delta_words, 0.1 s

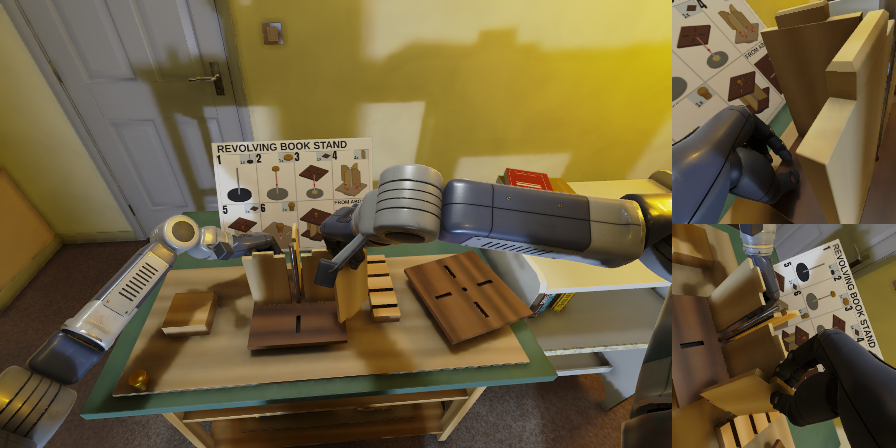R 23 386 359, 18 97 18, -67 -2 74, 2, tips 15 37 124, 24 54 126, 6 55 125, -10 41 57, -21 41 52. L -143 542 472, 37 92 -9, -59 16 -79, 3, tips 15 -34 124, 16 -59 125, 6 -44 74, -10 -40 66, -21 -39 60. Base. Camera 605, 0 64 77, 100 0 0

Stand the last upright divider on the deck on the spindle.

R left 21 near 9 ccw 9 close 2t503521491i497488495m500491496r500500500l500501499 L right 0 open 1t500500500i500500500m500500501r500500501l499501500 B500500500
